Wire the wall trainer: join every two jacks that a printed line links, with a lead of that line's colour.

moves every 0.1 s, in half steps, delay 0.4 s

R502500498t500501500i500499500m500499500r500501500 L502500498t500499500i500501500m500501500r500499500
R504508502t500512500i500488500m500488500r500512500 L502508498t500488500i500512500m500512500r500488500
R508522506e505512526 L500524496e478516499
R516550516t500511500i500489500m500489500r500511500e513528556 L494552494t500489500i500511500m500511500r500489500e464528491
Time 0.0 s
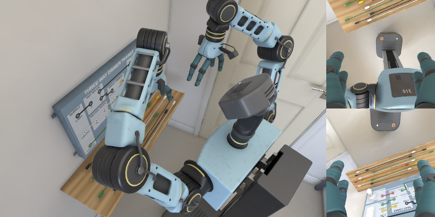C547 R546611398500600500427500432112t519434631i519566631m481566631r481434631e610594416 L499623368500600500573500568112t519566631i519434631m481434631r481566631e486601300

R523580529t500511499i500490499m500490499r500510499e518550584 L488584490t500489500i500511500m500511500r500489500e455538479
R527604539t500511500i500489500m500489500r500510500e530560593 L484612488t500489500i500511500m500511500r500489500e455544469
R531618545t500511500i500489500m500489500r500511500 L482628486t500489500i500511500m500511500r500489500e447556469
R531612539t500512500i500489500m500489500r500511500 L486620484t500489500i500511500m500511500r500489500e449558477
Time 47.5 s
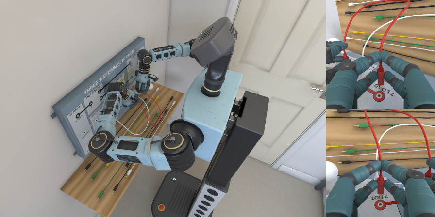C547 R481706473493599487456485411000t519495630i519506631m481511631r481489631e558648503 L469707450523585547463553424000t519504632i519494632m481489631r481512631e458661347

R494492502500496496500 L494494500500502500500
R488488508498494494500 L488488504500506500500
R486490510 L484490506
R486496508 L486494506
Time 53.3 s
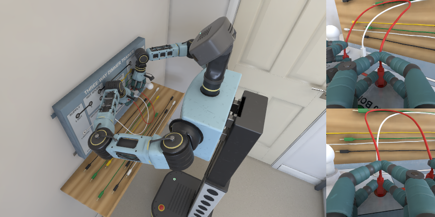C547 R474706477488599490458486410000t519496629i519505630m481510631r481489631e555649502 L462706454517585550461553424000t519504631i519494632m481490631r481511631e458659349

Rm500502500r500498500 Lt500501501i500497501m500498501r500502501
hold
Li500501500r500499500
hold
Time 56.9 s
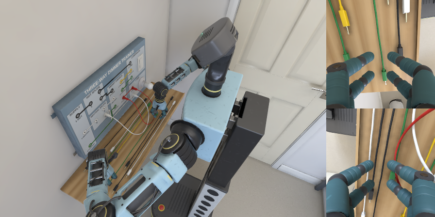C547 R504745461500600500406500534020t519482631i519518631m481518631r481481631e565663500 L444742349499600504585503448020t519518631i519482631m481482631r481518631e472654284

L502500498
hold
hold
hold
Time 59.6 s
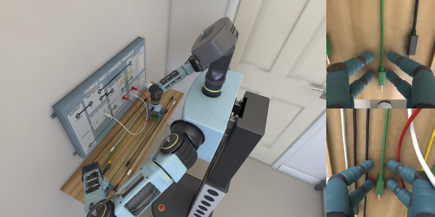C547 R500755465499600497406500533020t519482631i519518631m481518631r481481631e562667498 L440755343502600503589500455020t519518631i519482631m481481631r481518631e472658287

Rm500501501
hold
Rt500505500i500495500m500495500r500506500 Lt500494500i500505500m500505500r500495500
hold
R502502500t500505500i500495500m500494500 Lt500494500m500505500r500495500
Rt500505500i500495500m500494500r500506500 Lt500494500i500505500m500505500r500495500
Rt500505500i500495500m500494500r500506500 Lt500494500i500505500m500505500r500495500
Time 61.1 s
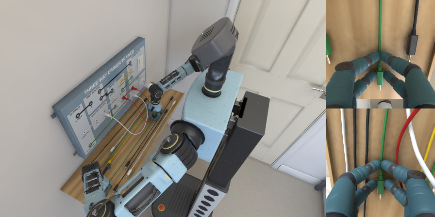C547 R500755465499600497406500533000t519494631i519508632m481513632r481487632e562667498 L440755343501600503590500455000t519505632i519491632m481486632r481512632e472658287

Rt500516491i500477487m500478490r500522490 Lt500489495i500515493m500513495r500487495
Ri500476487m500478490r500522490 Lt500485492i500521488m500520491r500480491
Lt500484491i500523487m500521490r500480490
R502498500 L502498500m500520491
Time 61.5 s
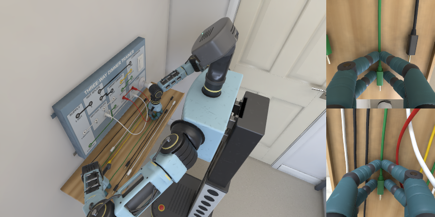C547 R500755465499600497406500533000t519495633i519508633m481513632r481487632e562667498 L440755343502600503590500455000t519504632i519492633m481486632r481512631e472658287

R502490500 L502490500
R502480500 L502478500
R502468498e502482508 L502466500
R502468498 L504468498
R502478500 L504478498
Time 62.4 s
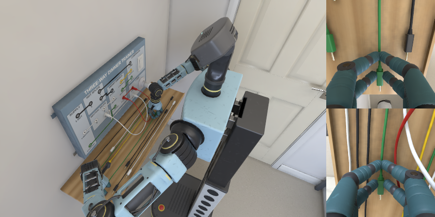C547 R500751465499600497406500533000t519497632i519507632m481511631r481489632e563665499 L440751343502600503590500455000t519503632i519492632m481487631r481510631e473656285

hold
R514498494500494502500 L504488506502504500500
R526494487500488502500 L508476516504510502500
R545484471500476504500 L513452532508520504500
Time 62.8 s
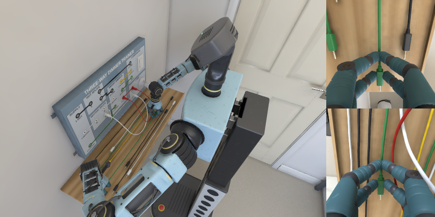C547 R500750465499600497406500533000t519497632i519507632m481511631r481489632e563664499 L440749343502600503590500456000t519503632i519492632m481487631r481510631e473655285

R557474459498468504500 L519432546512528504500
R555464449498460504500 L524414561514536506500
R545456447498458504500 L528406569516540506500
R527448449498456506500 L530404575516542506500
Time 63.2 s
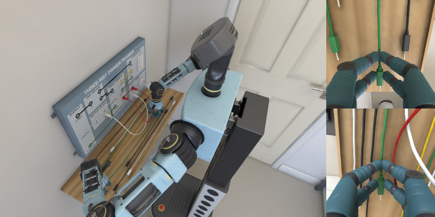C547 R503749463498600497404499528000t519497632i519507632m481511631r481489632e565664500 L441746346501600505587501451000t519503632i519492632m481487631r481510631e473654284

R513442452498456506500 L530404579518542506500
R497438458500458506500 L532406583518542506500
R483434464500458504500r500521489 L534408587518542506500
R473434471500460504500 L536412589518542506500e471490529
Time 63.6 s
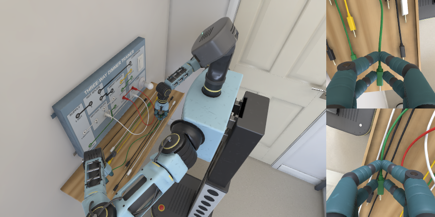C547 R511742455496600495400496505000t519497632i519507632m481511631r481489632e570661501 L445731356499599513575509434000t519503632i519492632m481487631r481510631e473651283

R465434479498460504500 L536414593518544506500e467494535
R460436489498460504500 L538418597518544506500e463498545
R456436499498460506500 L537422601518544506500e461506555
R454436509498460506500 L539428605518542506500e458508563
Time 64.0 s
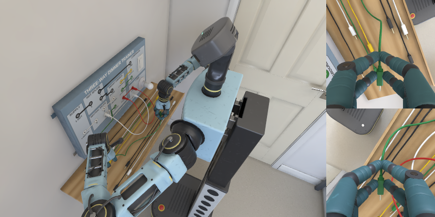C547 R509731448494600494402493480000t519497632i519507632m481511631r481489631e567659502 L450716371500597523556519419000t519503632i519492632m481487631r481510631e470650286

R454436519498460506500 L537434607518542506500e456504577
R455436529500460504500t500509496i500486493m500487495r500513495e482470506 L535442611518542506500
R455436537500460506500t500504498i500492497m500493498r500507498e488468506 L533448615518542506500
R459434543500460506500e492466506 L533456617520542507500
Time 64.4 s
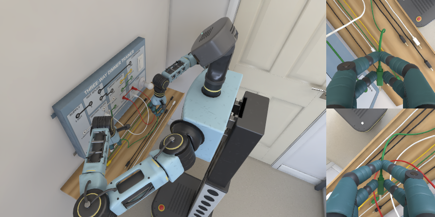C547 R501720447493599492410490458000t519497632i519507632m481511632r481489631e562656502 L456703388503595532533529410000t519503632i519492632m481488631r481510631e464650294

R461432547498460506500i500493496m500493497r500507497 L531464619520542507500
R463430553498460506500t500504497 L529476621520542507500
R465428555498462506500 L525484625520542507500
R464426559500462506500 L523492627520542507500
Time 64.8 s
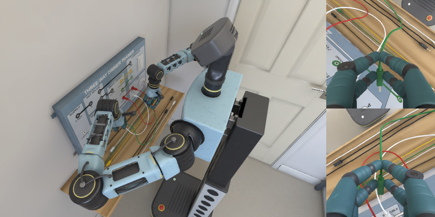C547 R494710453492599489422487439000t519496632i519508633m481512632r481488632e560651503 L461694407509591540510539408000t519503631i519492632m481488631r481510631e457650309

R464426559500462506500t500503498i500493497 L521498627518542508500
R465432555500464504500i500494497 L519502619518538508500
R469442549500470504500 L515506606516534506500
R475458537500478504500 L512506580512524504500
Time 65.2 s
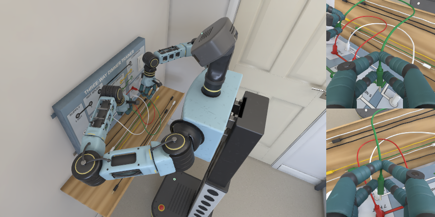C547 R488699461492599486436484425000t519496631i519508632m481512632r481488632e560647504 L465690425515588545489547412000t519503631i519492632m481488631r481510631e454652322

R485472524502484502500 L507506554510516504500
R492484512 L503502526506508502500
hold
Rt500503498i500495497
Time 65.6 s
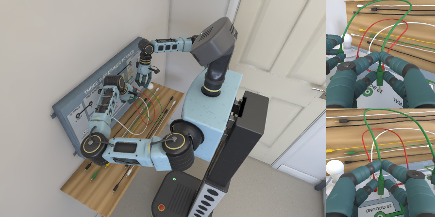C547 R482689470492598484453483414000t519495631i519507631m481512632r481488632e558644504 L468691445523584548469554422000t519503631i519492632m481488631r481510631e455654341

hold
Rt500502499i500495498
hold
hold
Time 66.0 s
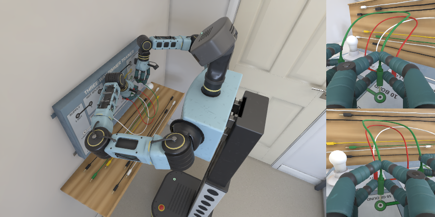C547 R480686473493599485458483411000t519495631i519507631m481512632r481488632e557643504 L469691451525583550464556425000t519503631i519492632m481488631r481510631e456655347

hold
R502498494i500496498 L500500494
hold
hold
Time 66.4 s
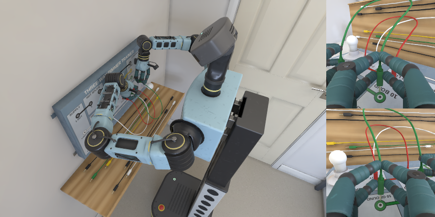C547 R480686473493599485457483411000t519495631i519507631m481512632r481488632e557643504 L469691451525583550464556425000t519503631i519492632m481488631r481510631e456655347

L500498496
R500498496
Rt500502499
hold
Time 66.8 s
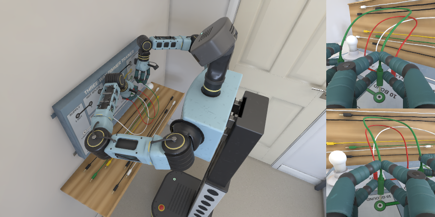C547 R480686473493599485457483411000t519495631i519507631m481512632r481488632e557643504 L469691450525583550464556425000t519503631i519492632m481488631r481510631e456655347

hold
hold
hold
hold
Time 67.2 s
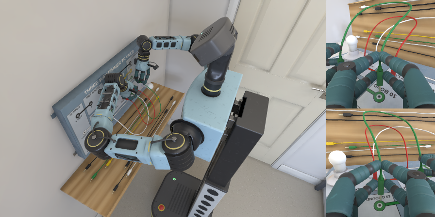C547 R480686473493599485457483411000t519495631i519507631m481512632r481488632e557643504 L469691450525583550464556425000t519503631i519492632m481488631r481510631e456655347

hold
hold
hold
hold
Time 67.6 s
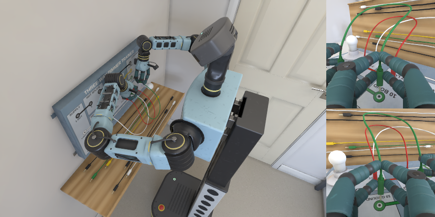C547 R480686473493599485457483411000t519495630i519507631m481512632r481488632e557643504 L469691450525583550464556425000t519503631i519492632m481488631r481510631e456655347

hold
hold
R496496504498498500500 L494496500
R492494510498496498500i500497498 L488492502500502498500
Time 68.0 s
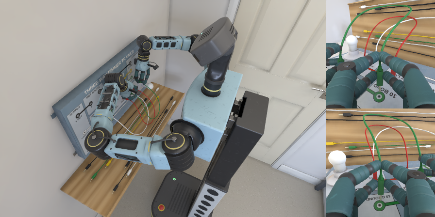C547 R480686473493599485457483411000t519495630i519507631m481512632r481488632e557643504 L469691450525583550464556425000t519503631i519492632m481488631r481510631e456655347

R488494510 L486494506
R488498508500496498500t500501499 L488496506
R490500504 L490500506
R492502502 L492500504
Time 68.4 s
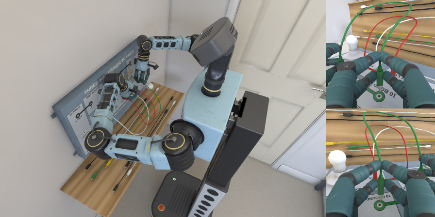C547 R480686473493598484458483411000t519495630i519508631m481512632r481488632e556643504 L468691451525583550464556425000t519503631i519492632m481488631r481510631e456655347

R494500500502500504500t500502499 L494500502502498504500
R494498500504502508500 L494498500504496508500e496490496
R496496500506502512500 L494496498504492510500
R498494500508504514500 L496496496506492510500
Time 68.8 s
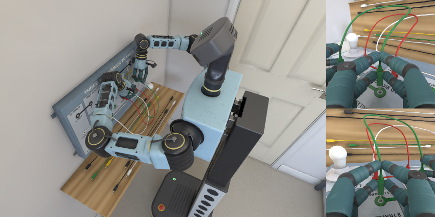C547 R478686475494598484459483410000t519494630i519508630m481512632r481488632e555643503 L466691452526583549464556425000t519503631i519492632m481488631r481510631e457655348

L496496496504494508500
L498498498
R498498498t500505498i500492497m500489496r500510496
Rt500510496i500485493m500482492r500517492
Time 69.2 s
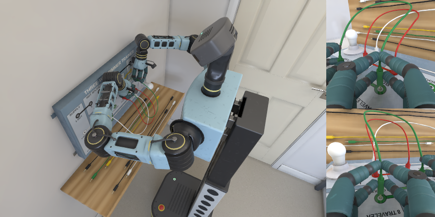C547 R477686475489598486459483410000t519494630i519508630m481512632r481488632e556643503 L465691452521583552464556425000t519503631i519492632m481488631r481510631e456653348

Rt500514494i500480490m500478489r500522489 L498498498
Ri500480490
Ri500479490
Rt500514494
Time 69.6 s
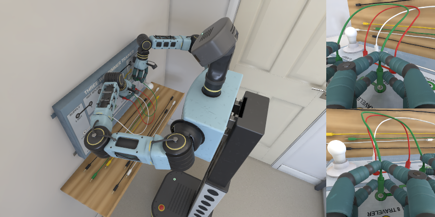C547 R477685476486598488459483410000t519495630i519507630m481512632r481488632e557643504 L465691452518583553463555425000t519502631i519492632m481488631r481510631e456653347

hold
Ri500478489
hold
Rt500514493
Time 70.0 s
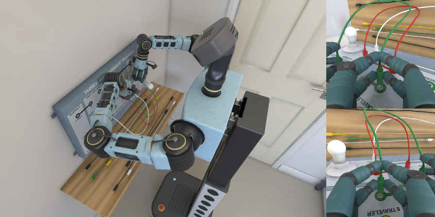C547 R477685476486598488459483410000t519496630i519507631m481511631r481489631e556643504 L465691452518583553463555425000t519502631i519492632m481488631r481510631e456653347

hold
Rt500515493i500477488
hold
R496500500t500522487i500468479m500469481r500531481 L496498500t499479487i500532479m500529483r500471482
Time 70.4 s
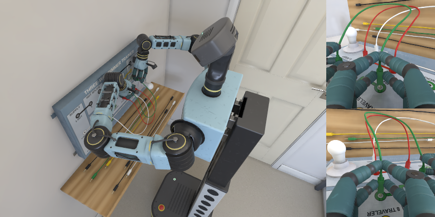C547 R477685475486598488459483410000t519496631i519507632m481511632r481489631e556643504 L465691452518583553463555425000t519502631i519492632m481488631r481510631e456653347

R490500504t500528480i500459467m500460470r500540470 L490498502t499472480i500541467m500539472r500462471
R484500506t500529480i500458466m500459469 L486498504i500541466m500539471r500461471
R482500508r500540469 L482500506t500472480
R480500507 L482500508
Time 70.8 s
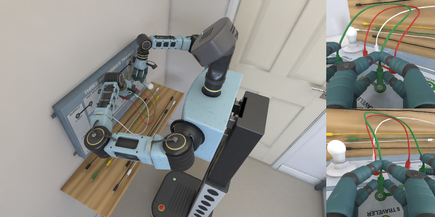C547 R477685475486598488459483410000t519497631i519507632m481511631r481489631e556643504 L465691452518583553463555425000t519502631i519492632m481488631r481510631e456653347

R484500506 L482500506
R484498506 L478498507
R482500508 L472500509
R480500507 L472500511
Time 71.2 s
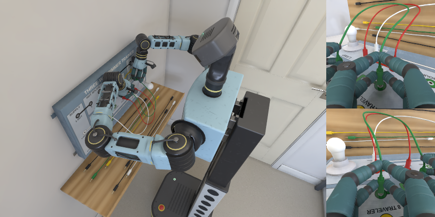C547 R475686476487598487459483410000t519498631i519507632m481511631r481490631e555643503 L463691453518583553463555425000t519502631i519493632m481488631r481510631e456653348

R480502507
R478502507 L482500508
R472502511500500502500 L486502506r500461470
R470502513 L486502504
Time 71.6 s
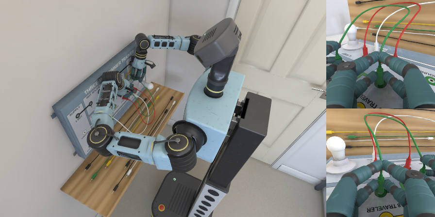C547 R474685477487598488459483410000t519498631i519507632m481511631r481490631e553644503 L462690454519583552463555425000t519502631i519493632m481489631r481510631e457653350

hold
R478502509 L490502504
R490502504e506494502 L494502500
R498502498e514494504 L500502498
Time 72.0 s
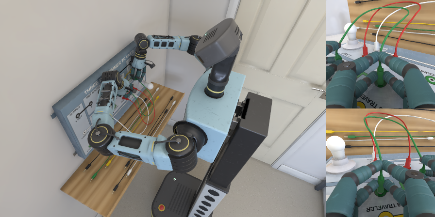C547 R474685477487598487459483410000t519498631i519507632m481511631r481490631e552644503 L462690454518583552463555425000t519502631i519493632m481489630r481510631e457653350

R504502496e514494504 L506502494
R506502494e514496504 L508500494
hold
hold
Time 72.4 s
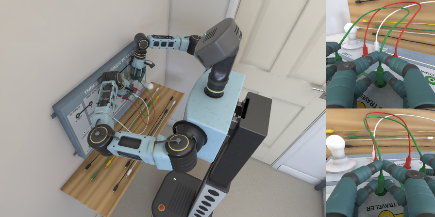C547 R474685477487598487459483410000t519498631i519507632m481511631r481490631e552644503 L462690454518583553463555425000t519502631i519493632m481489631r481510631e457653350

L506498494
hold
hold
L504498496
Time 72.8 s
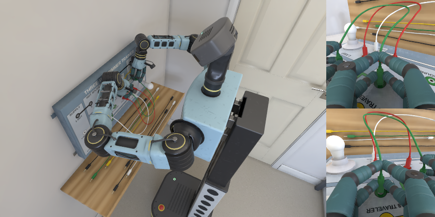C547 R474686477486598487459483410000t519498631i519507632m481511631r481490631e555643503 L462691454518583553463556425000t519502631i519493632m481489631r481510631e456653348

hold
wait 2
Rt499526482i500460468m500461471r500538471 Lt500474482i500540469m500537474r500463473
Rt499514490i500474482m500474484r500526484 Lt500487491i500526483m500525486r500475485
Rt500495498i500498495m500495496r500505496 Lt500506498i500503495m500505497r500496497
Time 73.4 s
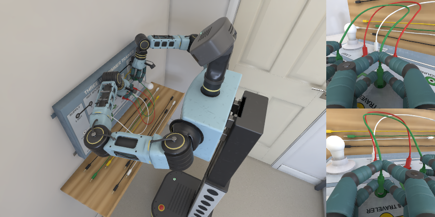C547 R474686477486598487459483410000t519498631i519507632m481511631r481490631e555642503 L462691454518583553463555425000t519502631i519493632m481489631r481510631e456653348

Rt500485501i500510500m500506500r500493500 Lt500515500i500490499m500494500r500507500
Rt500485501i500511500m500507500r500493500 Lt500515501m500494501r500508500
Rt500490501m500507500r500493500 Lm500494500r500508500
Rt500497500m500503500r500496500 L500498496t500504501m500497501r500504501
Rr500499500 Lm500499500r500501500
